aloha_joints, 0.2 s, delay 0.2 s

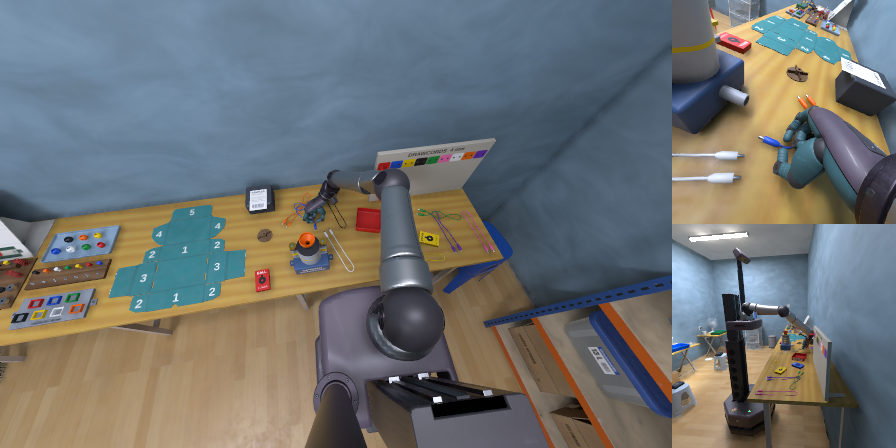R joints 8 95 39 47 -6 61 -87, 560 187 6, -33 -2 -94, -6 100 0, 3, tips 18 34 106, 18 61 107, 6 44 74, -9 40 66, -21 39 59. Torso joints 791. Base. Camera 11 147 901, 51 -5 -86, -10 -99 0
[0.147, 1.656, 0.688, 0.829, -0.097, 1.061, -1.513, 0.04, 0.018, 0.034, 0.106, 0.018, 0.061, 0.107, 0.006, 0.044, 0.074, -0.009, 0.040, 0.066, -0.021, 0.039, 0.059, 0.791, 0.000, 0.000, 0.000]

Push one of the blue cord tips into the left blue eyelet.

[0.138, 1.688, 0.684, 0.799, -0.100, 1.061, -1.529, 0.05, 0.017, 0.034, 0.106, 0.018, 0.060, 0.108, 0.007, 0.044, 0.074, -0.009, 0.040, 0.066, -0.021, 0.039, 0.060, 0.791, 0.000, 0.000, 0.000]
